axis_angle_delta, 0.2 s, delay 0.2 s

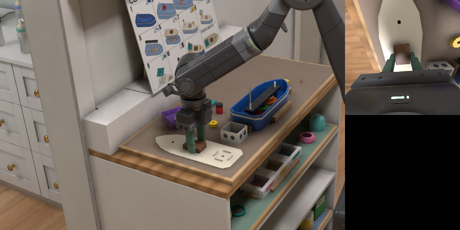R 556 80 36, 0 0 -100, -14 -99 0, 39. Base. Camera -49 1303 857, 43 -77 -47, -89 -44 -8

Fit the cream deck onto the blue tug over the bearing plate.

position: -0.2 -0.6 4.4; rotation: 0.04 -0.01 -1.00 7.4; gripper: 0.0
base: 0.0 0.0 0.0
